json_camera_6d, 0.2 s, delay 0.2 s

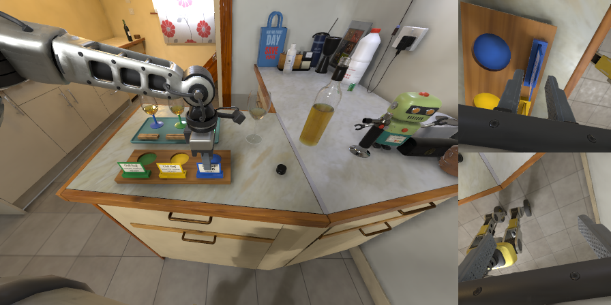R 394 -75 85, 0 72 69, 98 14 -14, 110. L -60 24 436, 0 72 69, -1 69 -72, 30. Base. Head 12 44. Camera 407, 0 -72 -69
{"right": {"position": [0.394, -0.075, 0.085], "rotation": [0.201, -0.677, 0.708, 0.980, 0.139, -0.145], "gripper": 0.110}, "left": {"position": [-0.060, 0.024, 0.436], "rotation": [1.000, 0.004, -0.003, -0.005, 0.693, -0.721], "gripper": 0.030}, "base": [0.000, 0.000, 0.000], "head": [0.202, 0.763]}

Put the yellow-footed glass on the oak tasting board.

{"right": {"position": [0.394, -0.075, 0.085], "rotation": [0.201, -0.677, 0.708, 0.980, 0.139, -0.145], "gripper": 0.110}, "left": {"position": [-0.065, -0.020, 0.433], "rotation": [0.983, -0.171, 0.065, 0.170, 0.728, -0.664], "gripper": 0.040}, "base": [0.000, 0.000, 0.000], "head": [0.202, 0.762]}
